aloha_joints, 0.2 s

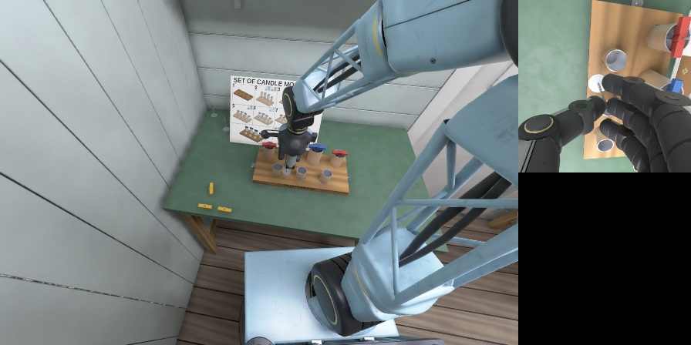R joints -13 1 -3 137 -5 33 23, 488 68 156, 16 -2 -99, 97 -16 16, 0, tips 0 -11 175, 30 6 177, 0 12 179, -30 5 177. Torso joints 451. Base. Camera 12 200 746, 58 -3 -82, -5 -100 0
[-0.232, 0.016, -0.046, 2.394, -0.081, 0.580, 0.409, 0.00, 0.000, -0.011, 0.175, 0.030, 0.006, 0.177, 0.000, 0.012, 0.179, -0.030, 0.005, 0.177, 0.451, 0.000, 0.000, 0.000]

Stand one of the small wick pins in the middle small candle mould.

[-0.169, 0.029, -0.097, 2.376, -0.059, 0.580, 0.278, 0.00, 0.000, -0.006, 0.174, 0.030, 0.005, 0.177, 0.000, 0.006, 0.177, -0.030, 0.005, 0.177, 0.451, 0.000, 0.000, 0.000]
